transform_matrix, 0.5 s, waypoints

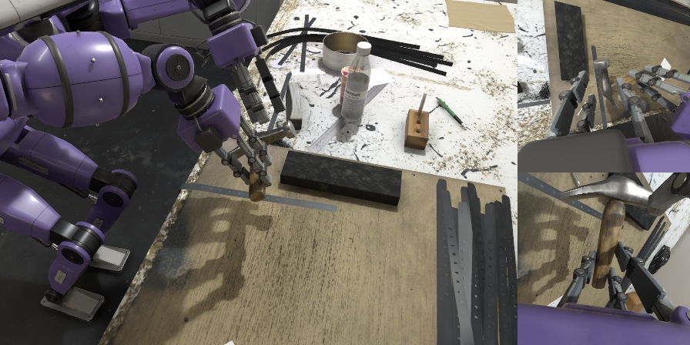R 687 -139 158, 52 11 -85, 82 22 53, 30. L 669 -9 195, 51 -34 -79, 11 -89 45, 48. Camera 854 -708 740, -19 68 -70, 96 27 0
right matrix: -0.247 0.818 0.520 0.687 0.969 0.224 0.107 -0.139 -0.029 0.530 -0.847 0.158; gripper: 0.030
left matrix: 0.855 0.106 0.508 0.669 0.311 -0.889 -0.337 -0.009 0.416 0.446 -0.792 0.195; gripper: 0.048

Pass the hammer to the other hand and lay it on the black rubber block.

right matrix: -0.247 0.818 0.520 0.687 0.969 0.217 0.119 -0.139 -0.015 0.533 -0.846 0.159; gripper: 0.000
left matrix: 0.857 0.098 0.506 0.691 0.307 -0.885 -0.349 -0.023 0.414 0.454 -0.789 0.161
